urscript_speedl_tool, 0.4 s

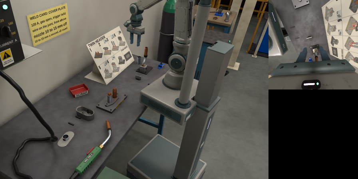R 35 617 1396, 0 100 0, -78 0 63, 44. Base. Camera 892, 3 58 81, 100 -5 0

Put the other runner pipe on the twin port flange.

speedl(in_tool([-0.081, 0.043, -0.001, 0.00, 0.00, -0.10]), a=5)
rq_move(132)
set_base([0.000, 0.000, 0.004])
